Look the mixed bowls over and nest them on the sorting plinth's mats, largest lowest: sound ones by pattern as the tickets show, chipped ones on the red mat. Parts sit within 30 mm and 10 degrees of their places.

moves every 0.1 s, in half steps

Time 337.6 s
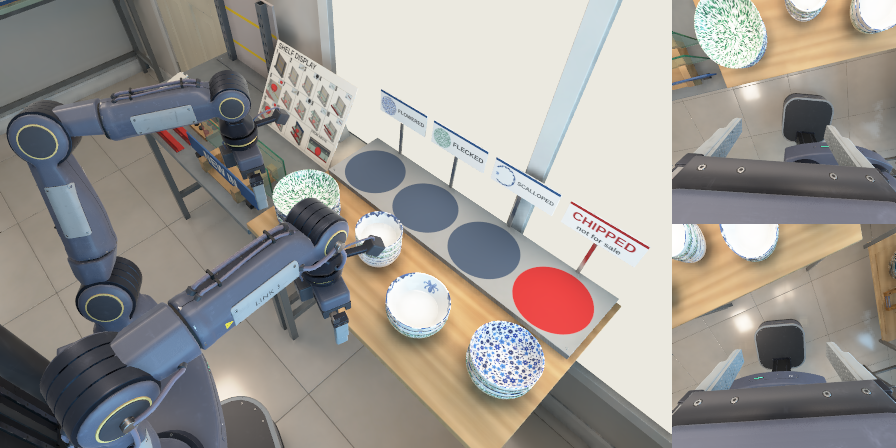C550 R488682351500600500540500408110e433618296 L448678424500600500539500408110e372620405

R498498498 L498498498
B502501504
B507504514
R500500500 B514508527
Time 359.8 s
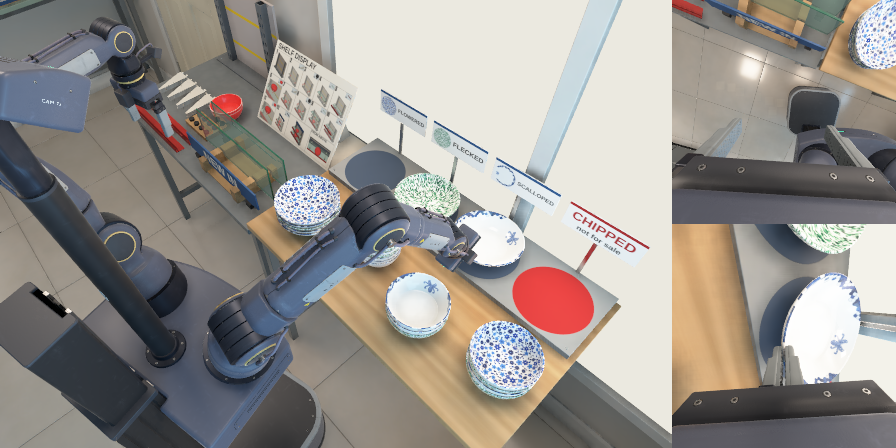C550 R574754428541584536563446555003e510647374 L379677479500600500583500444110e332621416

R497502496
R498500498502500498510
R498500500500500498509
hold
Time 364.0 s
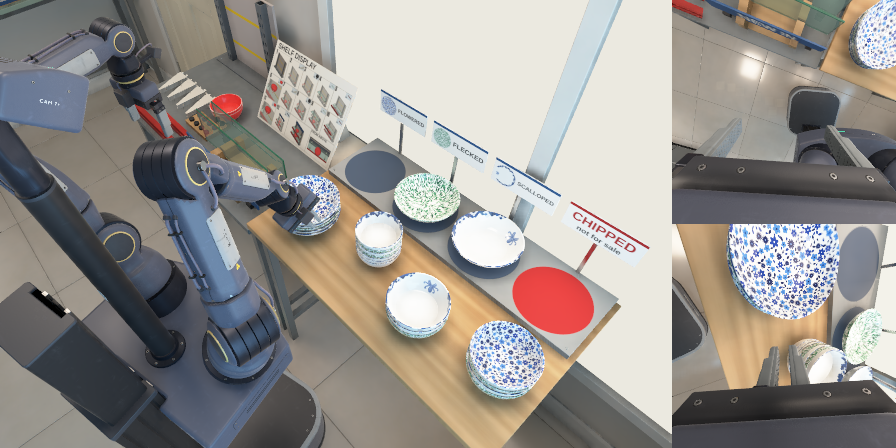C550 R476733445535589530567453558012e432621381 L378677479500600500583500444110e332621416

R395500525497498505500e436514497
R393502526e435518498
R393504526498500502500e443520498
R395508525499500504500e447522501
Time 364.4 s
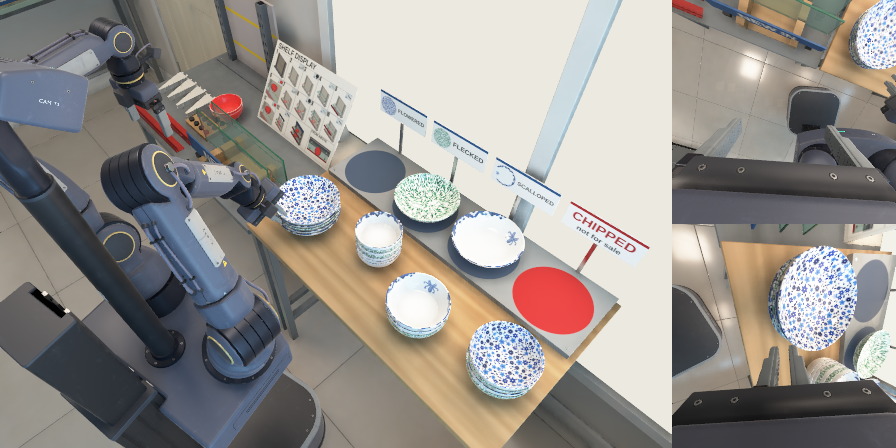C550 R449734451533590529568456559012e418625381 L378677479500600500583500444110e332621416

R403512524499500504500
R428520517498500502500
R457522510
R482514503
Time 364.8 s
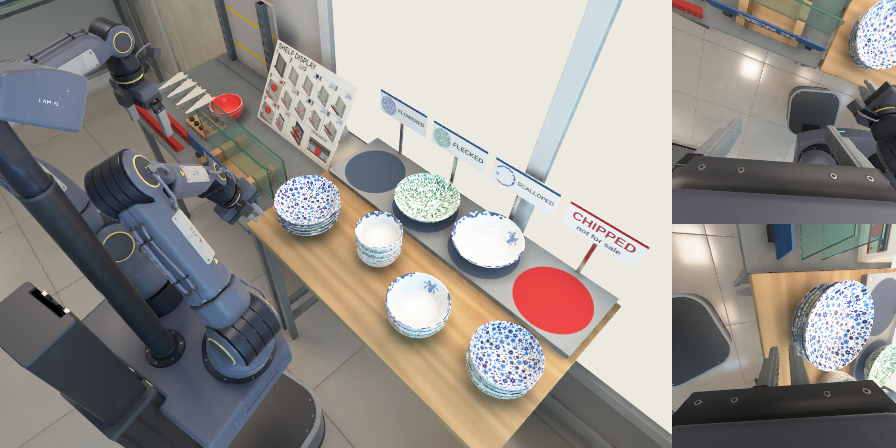C550 R436738455532591527568458560012e409630383 L378677479500600500583500444110e332621416

R496504499
hold
hold
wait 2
R504498497
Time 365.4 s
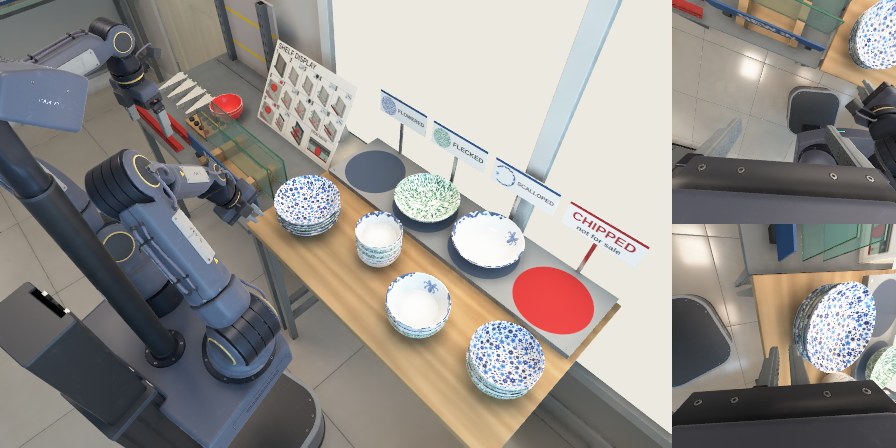C550 R436738455532591528568458560012e408630383 L378677479500600500583500444110e332621416

hold
hold
hold
R520500507
R539504515
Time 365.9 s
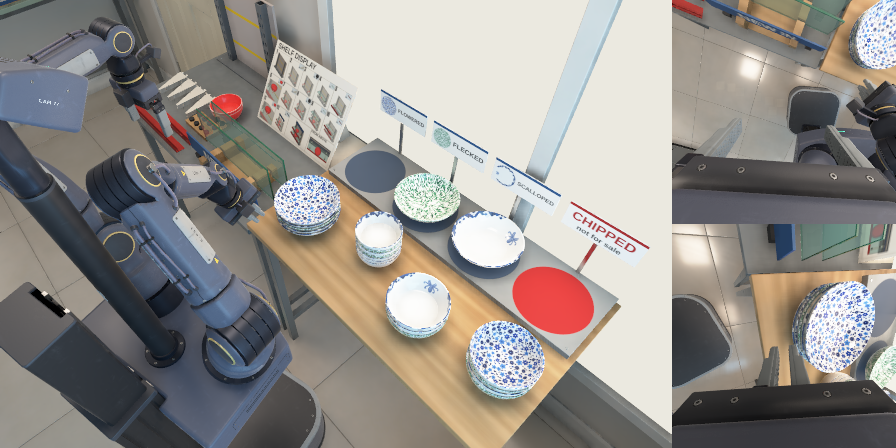C550 R437738456532591528568458560012e410630384 L378677479500600500583500444110e332621416

R553512523
R554522527
R543532523
R527538515
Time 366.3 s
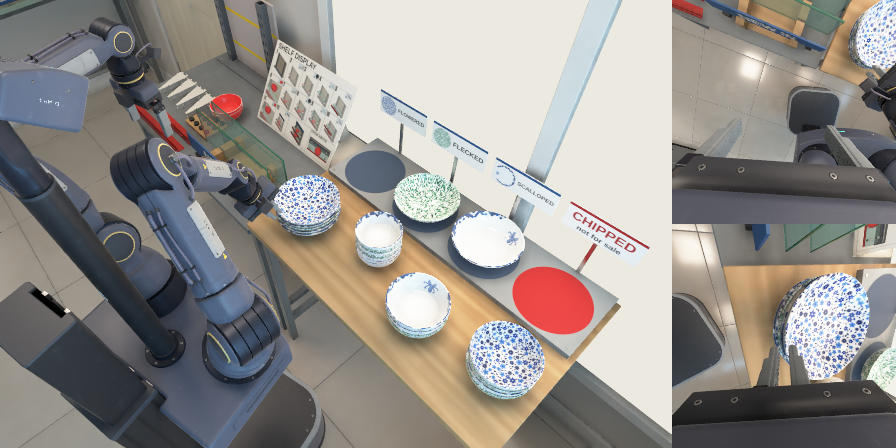C550 R448743461532591527568458560012e415632393 L378677479500600500583500444110e332621416

R514532510
R509522504
R506512501
R504506499
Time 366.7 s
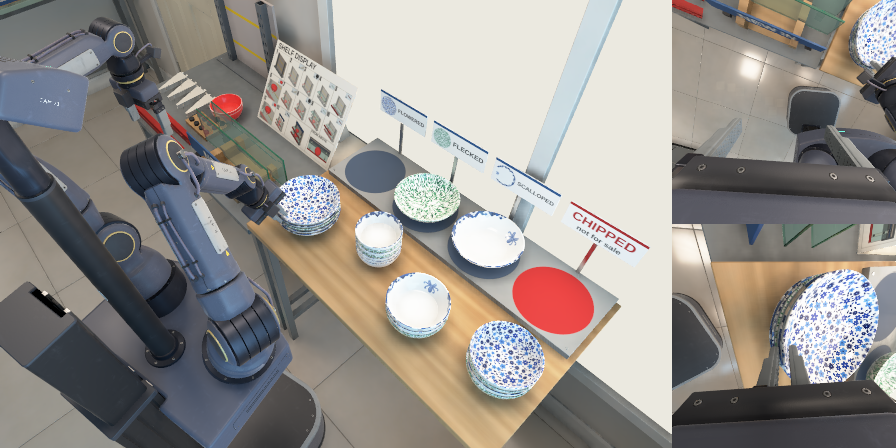C550 R450749463532591528568458560012e416636399 L378677479500600500583500444110e332621416

hold
R500500498500500500488
hold
hold
hold
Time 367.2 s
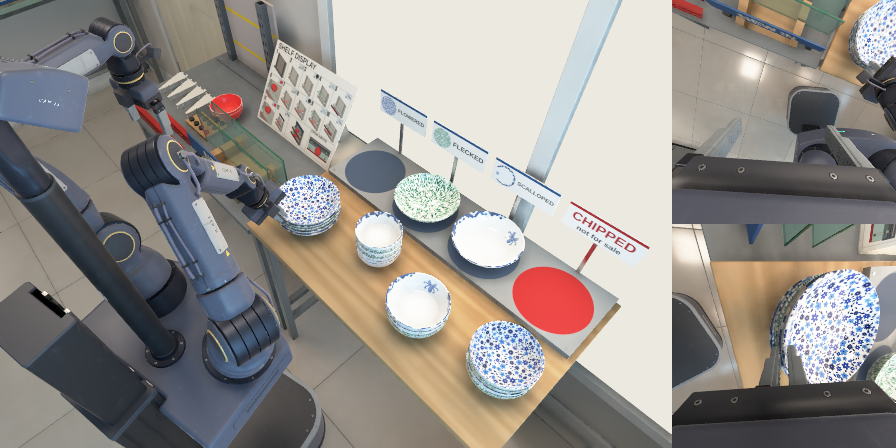C550 R450749463532591528568458560005e416636399 L378677479500600500583500444110e332621416

hold
hold
R501500496
R501488496
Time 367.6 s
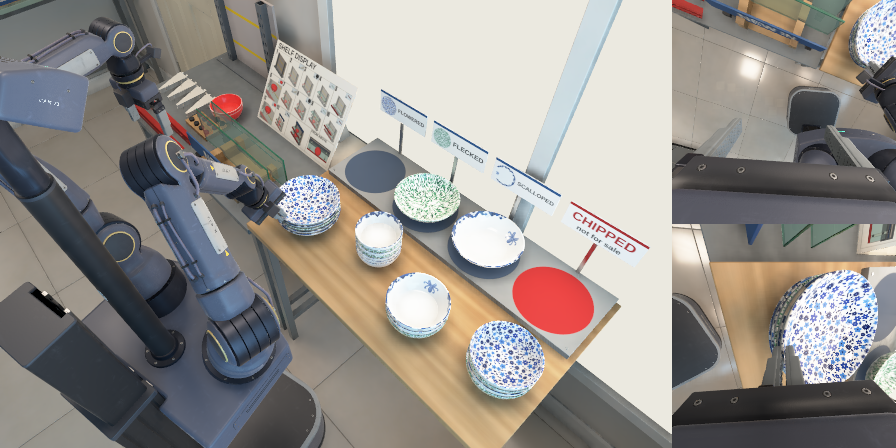C550 R450749463532590528568457560004e415636399 L378677479500600500583500444110e332621416

R502474498
R502464498499500504500
R504460499497500505500
R507458503494500509500
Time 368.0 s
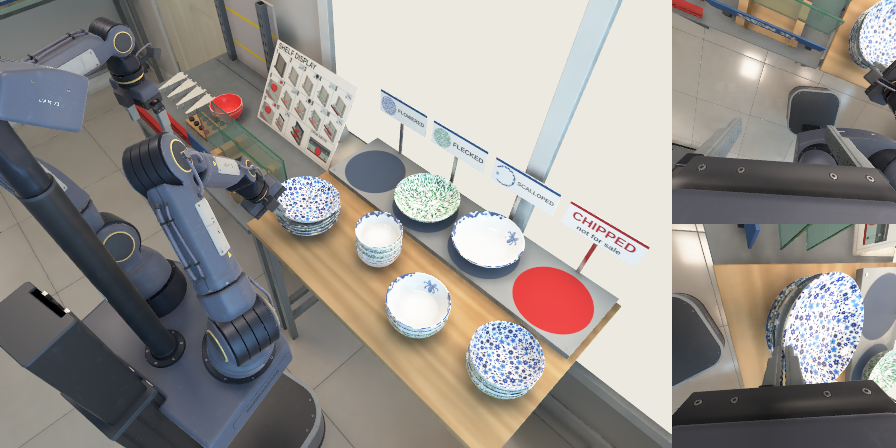C550 R451742463530592526569460560004e420632395 L378677479500600500583500444110e332621416

R507458505490500512500
R507452505487500517500
R507446507487500517500
R507446505490498512500e535488490
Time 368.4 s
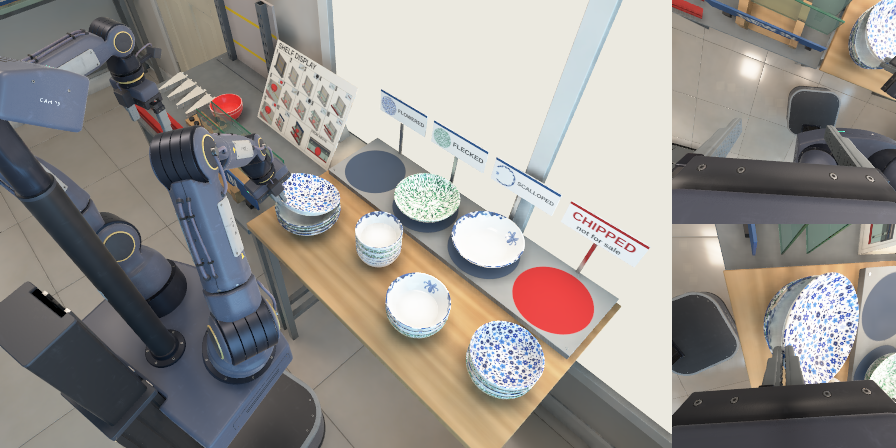C550 R452733465519597516573475564004e433627394 L378677479500600500583500444110e332621416

R504450501
R502458500500500500500
R502468498
R502482498
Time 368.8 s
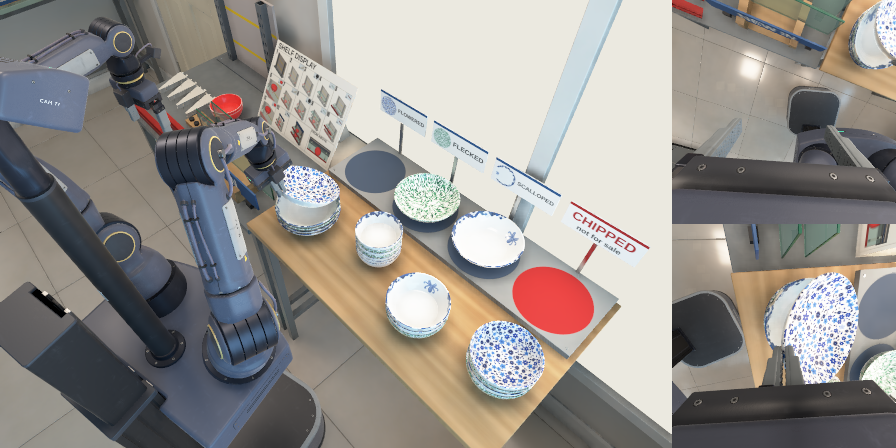C550 R453724465516598513573479565004e436625391 L378677479500600500583500444110e332621416

R500494498502500500500
hold
hold
R511486506502498498500
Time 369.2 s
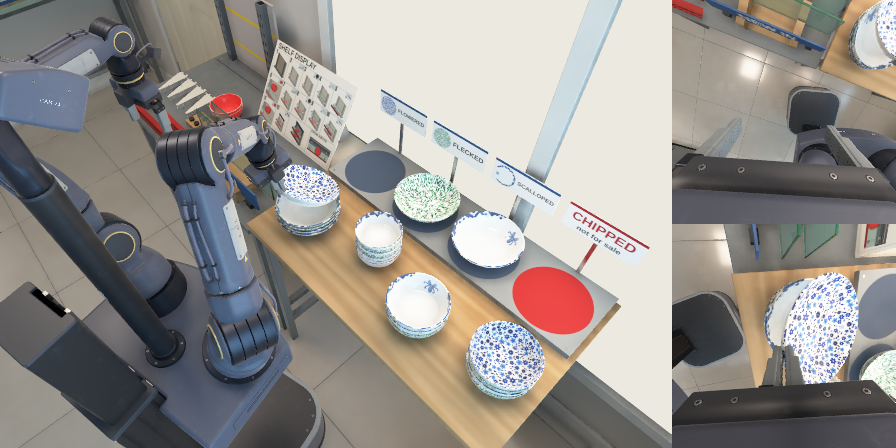C550 R453724465515598514574480565004e436625391 L378677479500600500583500444110e332621416

R526480518504496497500
R547486532504492497500
R562498541504486497500
R578506551504482497500
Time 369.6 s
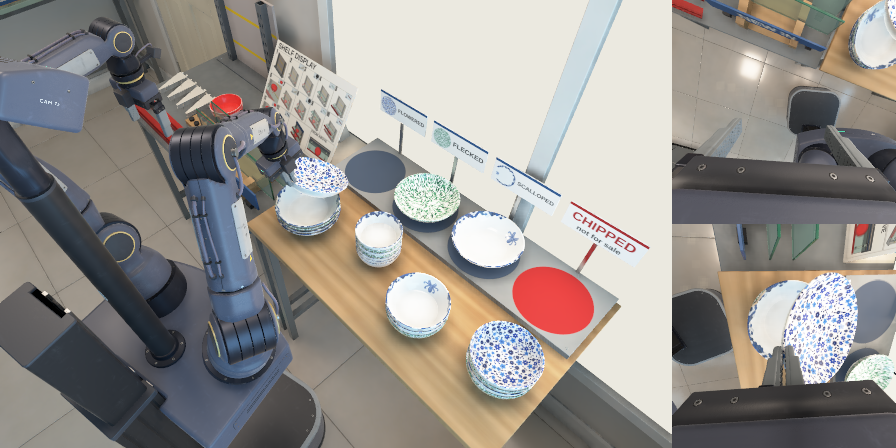C550 R462722472515598515569479569004e442627395 L378677479500600500583500444110e332621416

R588510557504480497500
R590512557504478497500
R590516557504476497500
R587516555504476497500e556546549
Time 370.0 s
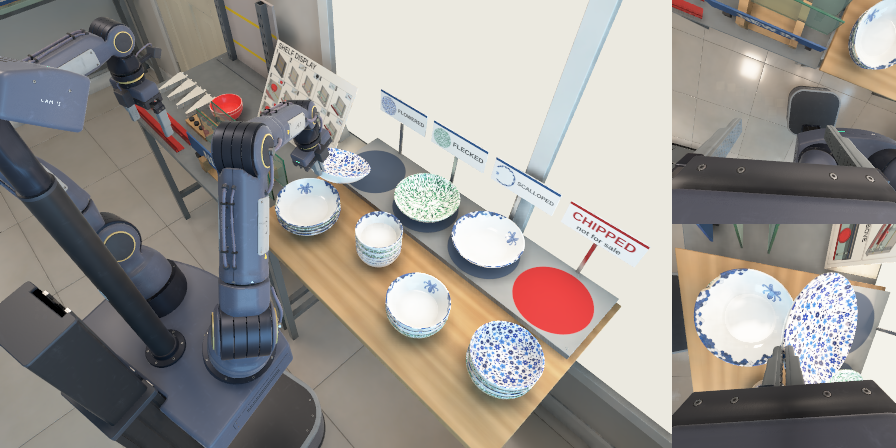C550 R481726485512597519556478580004e455634405 L378677479500600500583500444110e332621416

R590518557503476495500e556554549
R590518559503476495500e560562548
R588520557504478497500e559570546
R586524560506480497500
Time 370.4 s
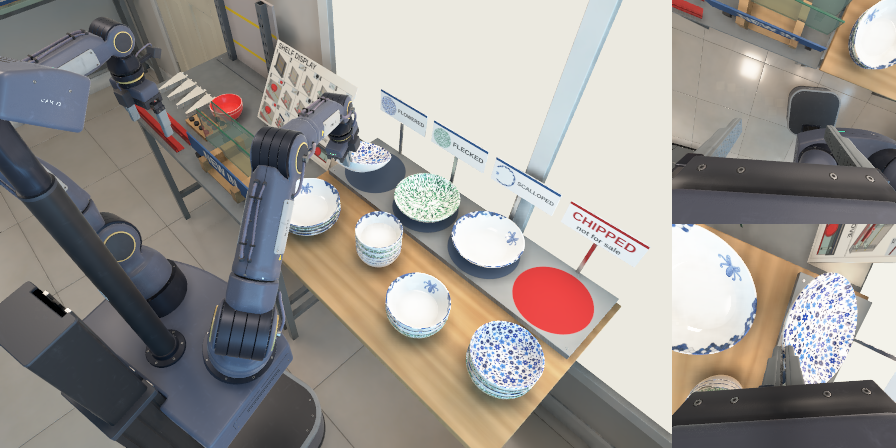C550 R500731498510597521540477589004e469648416 L378677479500600500583500444110e332621416

R577532557506484497500
R560544542509488496500
R538558521513492496500
R514556501523496492500
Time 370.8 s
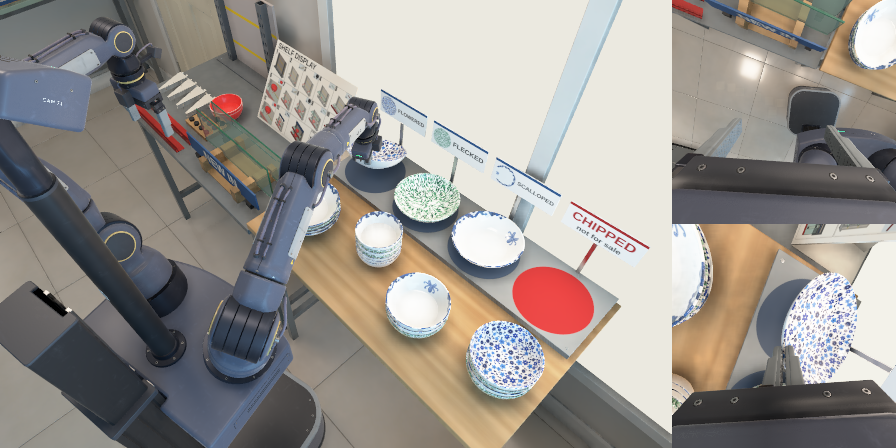C550 R514741507509596526531472591004e478663422 L379677479500600500583500444110e332621416

R497546486528500489500
R490532479529500491500
R491528481527500491500
R494524487521500494500
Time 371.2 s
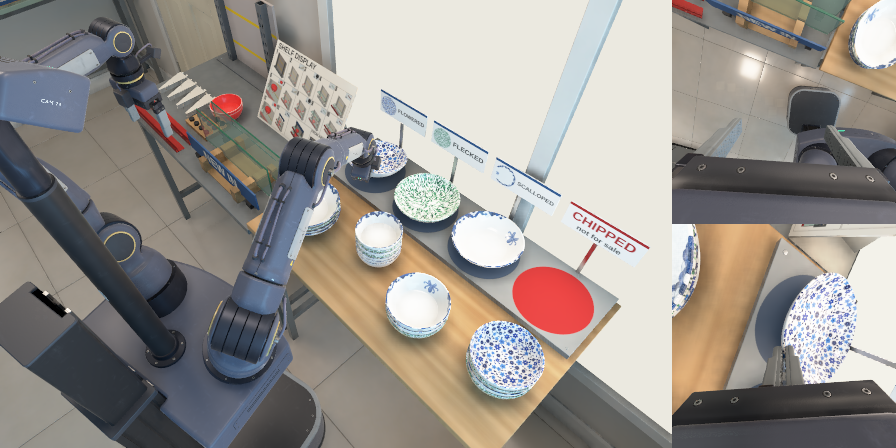C550 R513750504516588544528453584004e479656417 L378677479500600500583500444110e332621416

R494518489517500495500
R497512492513500496500
R499506494509500496500
R499502496508500499500
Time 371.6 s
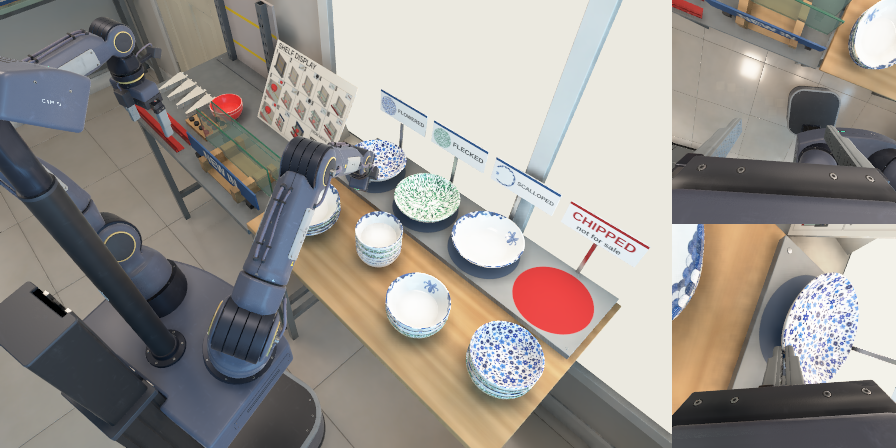C550 R513754503518583552526445579004e479655416 L378677479500600500583500444110e332621416

R499502496504500499510
R500500498502500500509
hold
hold
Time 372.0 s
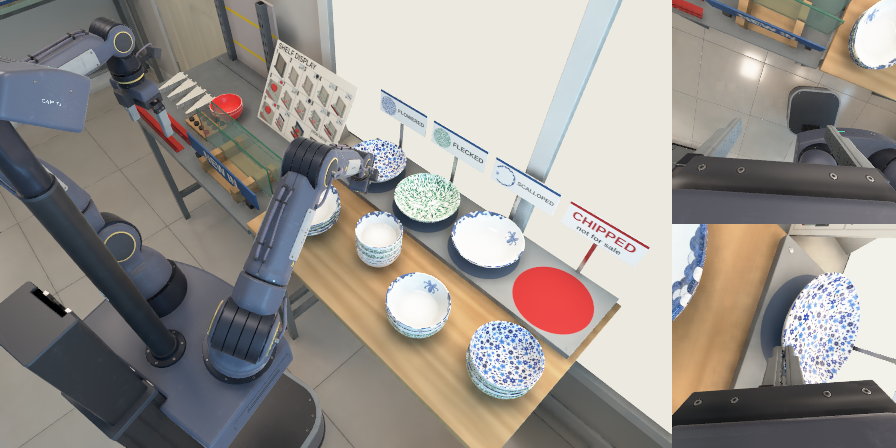C550 R513755503519582553526443578010e480655416 L378677479500600500583500444110e332621416

hold
hold
hold
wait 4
R497498496
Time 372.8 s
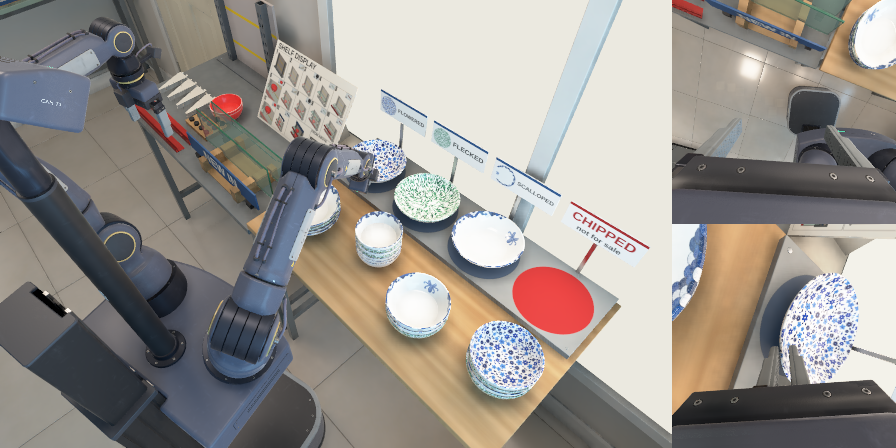C550 R513755503519582554526443578013e480655416 L378677479500600500583500444110e332621416

hold
hold
hold
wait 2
Re514504497
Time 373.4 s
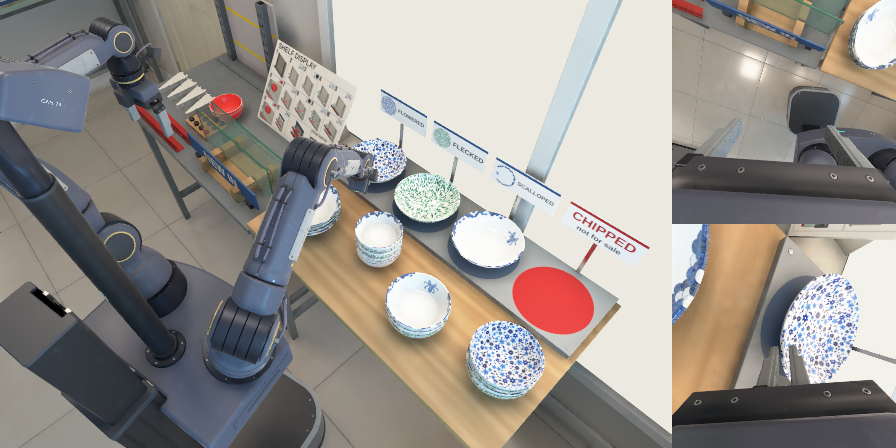C550 R512755503519582554526443578013e480654416 L378677479500600500583500444110e332621416

Re521504492
R501494496
R496482487e509486484
R487464476500502500500
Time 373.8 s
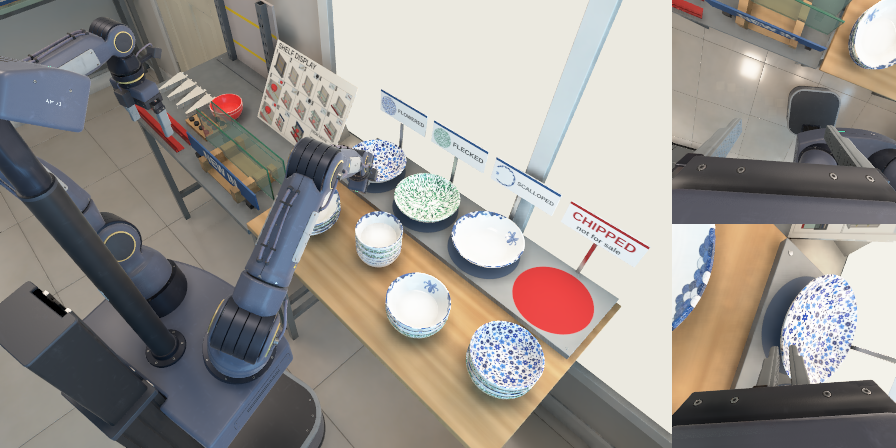C550 R512752501519582554526443578013e483653413 L378677479500600500583500444110e332621416

R469448461498506500500
R444446449496508503500
R423458443496512503500
R414476440494518503500
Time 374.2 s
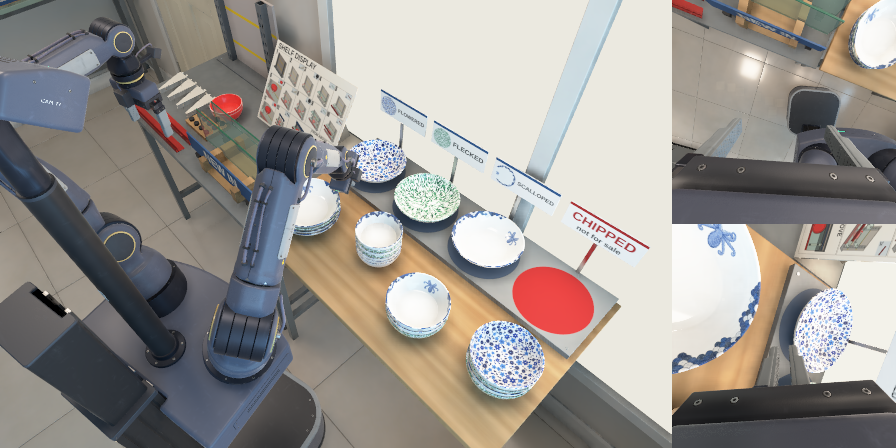C550 R499743490521584551533445577013e471640407 L378677479500600500583500444110e332621416

R406486442494520503500
R402492441494522503500
R402496441492522503500
R402498443493524505500
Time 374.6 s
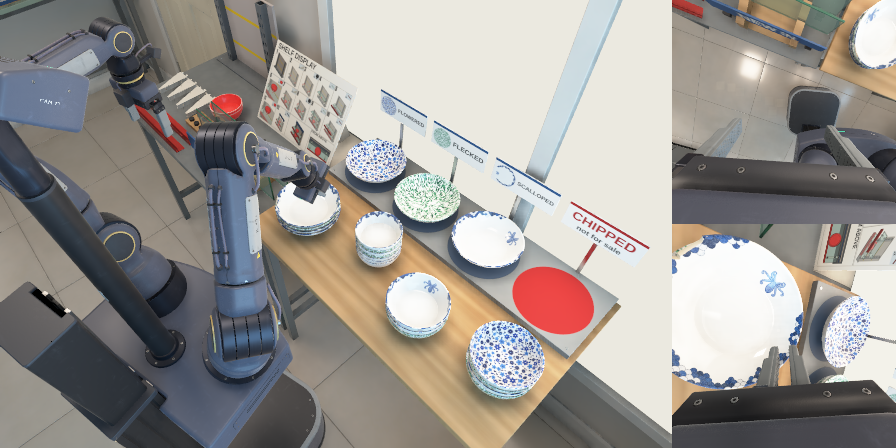C550 R478741478526586543547450573013e447633404 L378677479500600500583500444110e332621416

R400500441493524505500
R402500443492522503500
R400498443492522503500
R400498443494522503500e402504455
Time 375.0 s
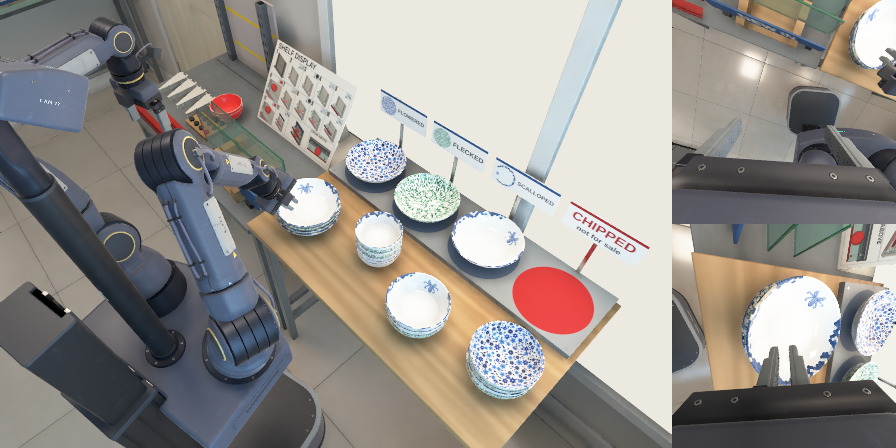C550 R456741466530589534560454566013e424631397 L378677479500600500583500444110e332621416

R404500444494518503500e412506451
R407500446495516505500e424508449
R427500456496512503500e447506457
R447500467498508502500e466504468
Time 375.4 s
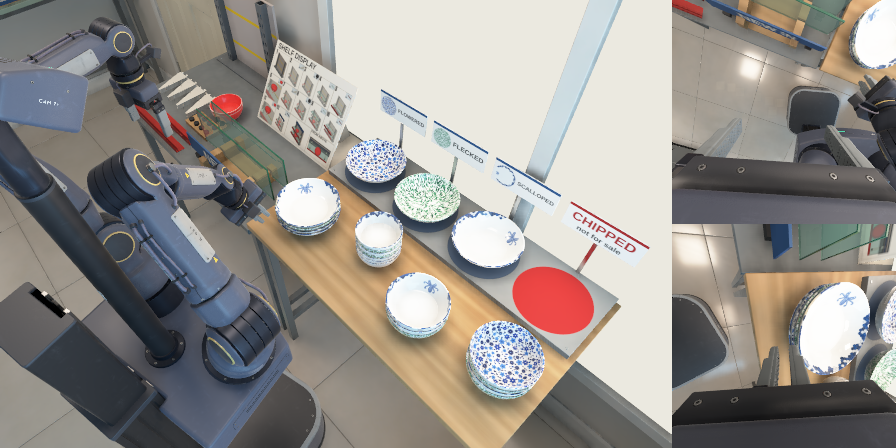C550 R438741456532590529567457560013e407633386 L378677479500600500583500444110e332621416

R474500482
hold
R500500498498500500500
hold
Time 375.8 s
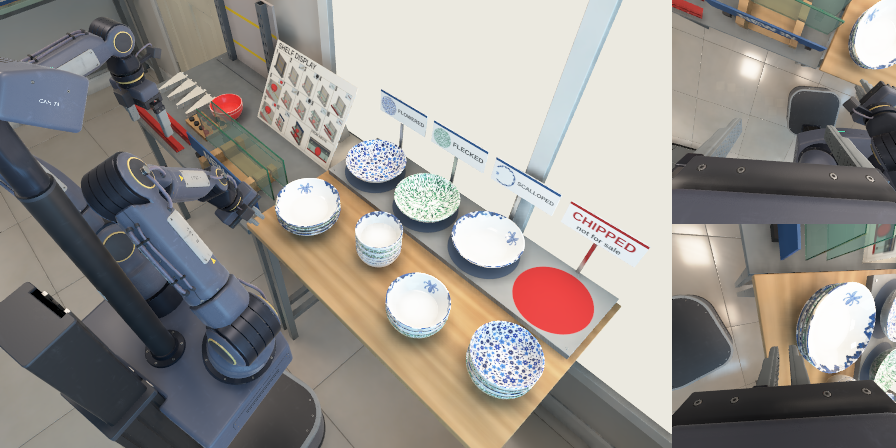C550 R436741455532591528568458560013e405633384 L378677479500600500583500444110e332621416

R502498498
hold
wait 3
R521500506
R542502517502500500500
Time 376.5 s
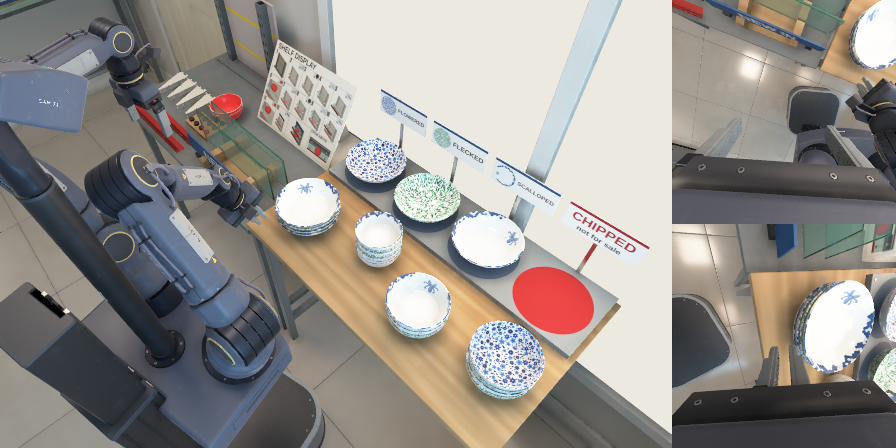C550 R439741456532591527568458560013e407633385 L378677479500600500583500444110e332621416

R553512525
R554522527
R543532523
R527538515
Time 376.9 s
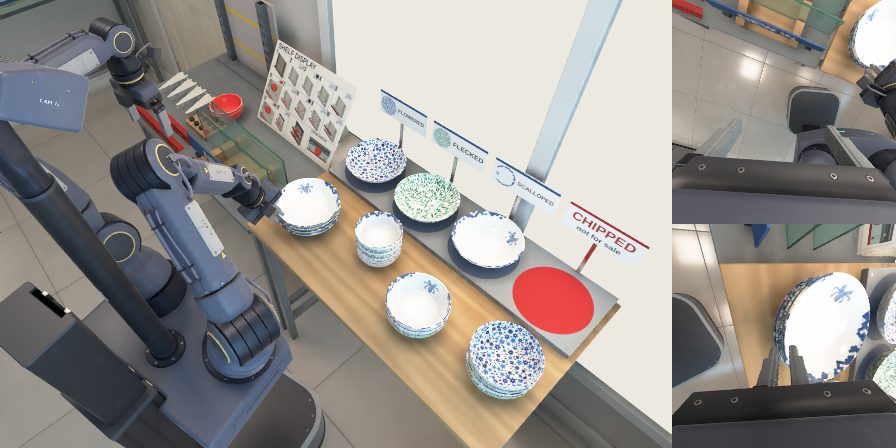C550 R449747462532591528568458560013e413635395 L378677479500600500583500444110e332621416

R514530510
R509522504
R506512501
R504506499
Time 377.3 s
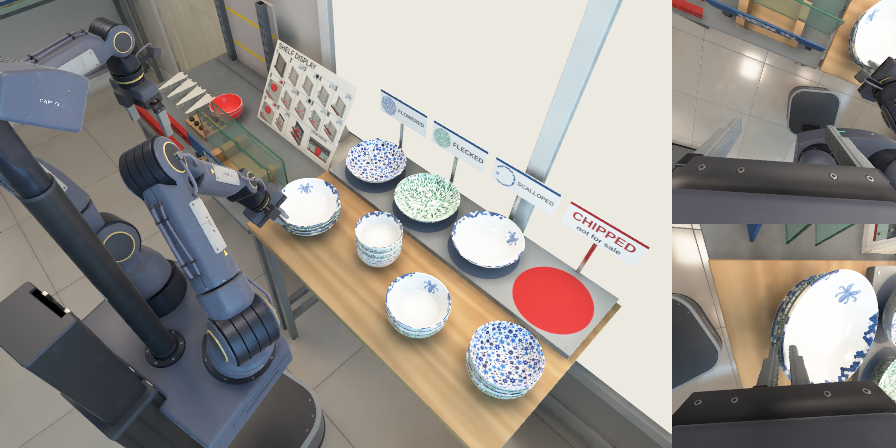C550 R451752463532591528568458560013e414638400 L378677479500600500583500444110e332621416

hold
R500500498500500500487
hold
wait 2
R502500498
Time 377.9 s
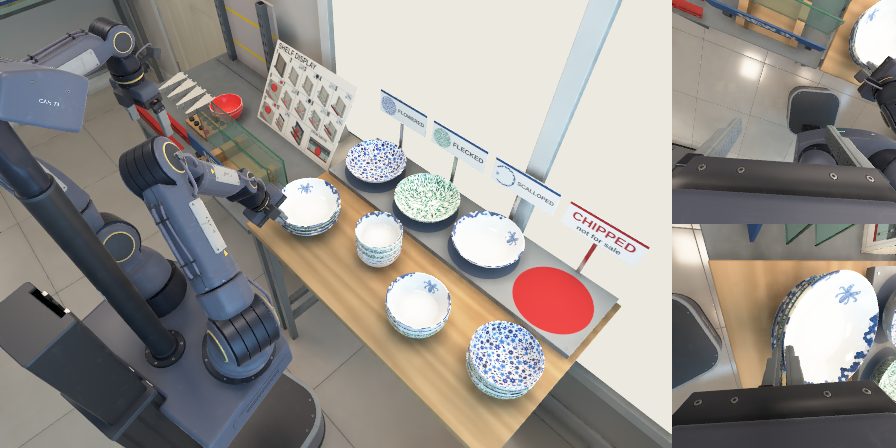C550 R450752464532591528568458560004e413638400 L378677479500600500583500444110e332621416

hold
R502498498
R502488498
R502474498
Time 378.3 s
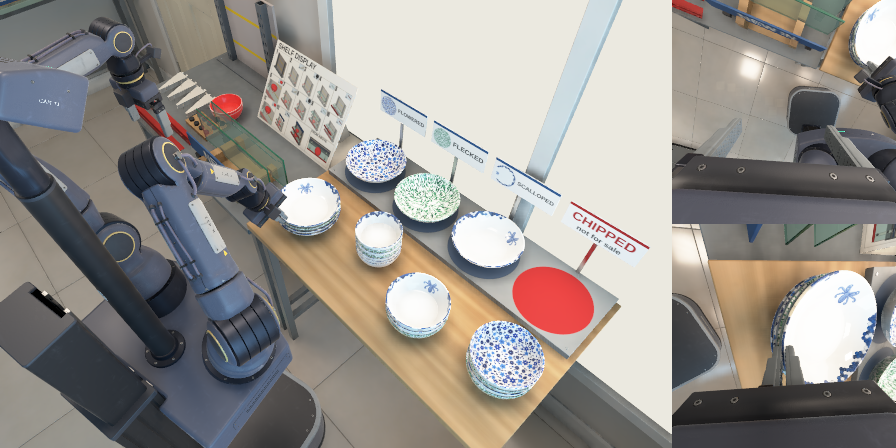C550 R451751464532590528568457560004e413638400 L378677479500600500583500444110e332621416

R502464498498500502500
R504460499497500505500
R507458503494500509500
R507456505490500512500
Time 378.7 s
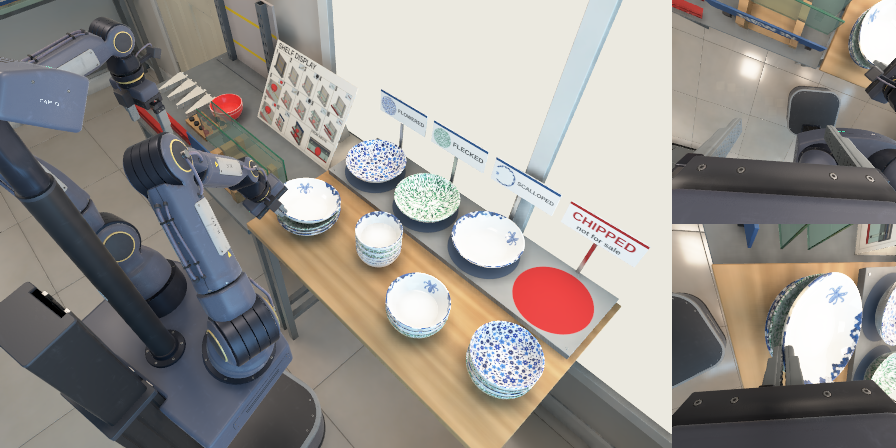C550 R451743464528593525570463561004e420632397 L378677479500600500583500444110e332621416

R507452505486500515500
R507448505487500517500
R507446505490500512500
R504448501495500505500e516488485
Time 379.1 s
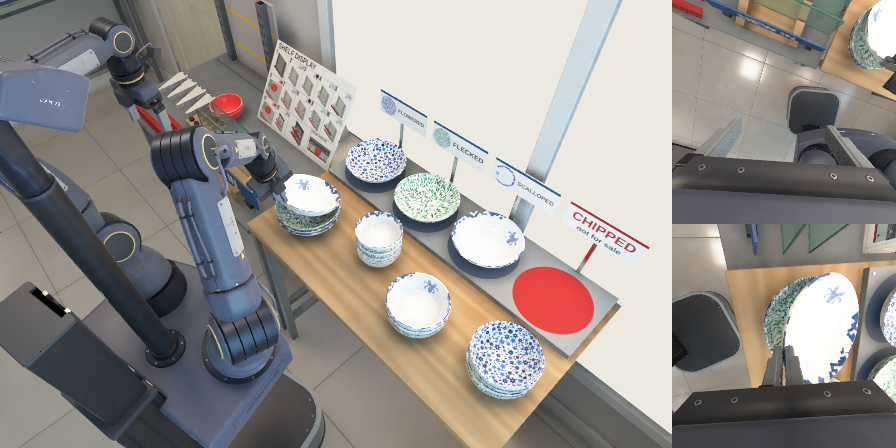C550 R453733465517598514574478564004e433628395 L378677479500600500583500444110e332621416

R502458500e499490484
R500468498e499492484
R502484498e499496492
R502492498502500500500e497498496
